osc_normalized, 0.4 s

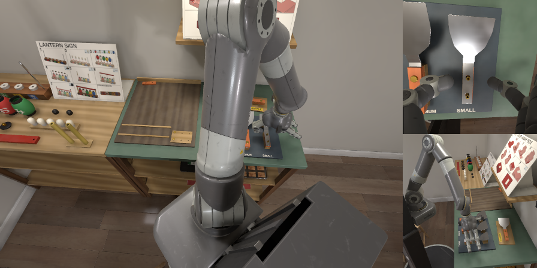R 173 -448 72, 8 -18 -98, -70 -71 8, 57, tips 0 -40 167, 30 118 163, 0 41 172, -30 125 157. Base. Head -40 56. Camera -5 111 771, 43 -36 -83, -64 -77 0

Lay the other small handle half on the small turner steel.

[0.299, 0.117, 0.265, -0.034, -0.039, -0.039, 0.01, 0.000, -0.013, 0.012, 0.000, -0.010, 0.013, 0.000, 0.028, 0.013, 0.000, 0.000, 0.000, 0.000, 0.000, 0.000, 0.000, 0.000]
